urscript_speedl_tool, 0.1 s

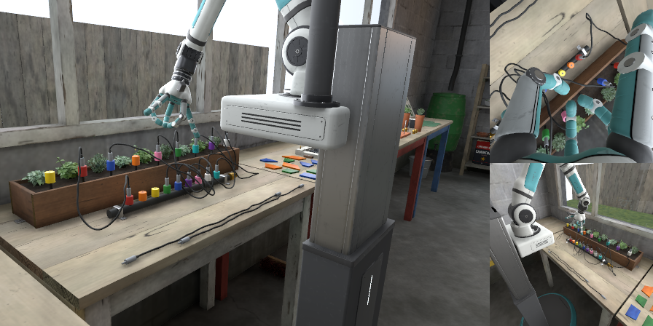R -242 194 1135, -25 91 -32, -79 0 62, 21, tips 0 -19 133, 111 -36 131, 11 15 132, -11 15 133, -111 -36 131. Base. Camera 455, 1 25 97, 100 -5 0

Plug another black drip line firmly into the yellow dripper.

speedl(in_tool([0.048, -0.066, 0.043, 0.00, -0.25, 0.00]), a=5)
rq_move(220)
set_thumb([0.000, 0.000, 0.000])
set_index([0.000, 0.000, 0.000])
set_middle([0.000, 0.000, 0.000])
set_ring([0.000, 0.000, 0.000])
set_little([0.000, 0.000, 0.000])
set_base([0.000, 0.000, 0.00])
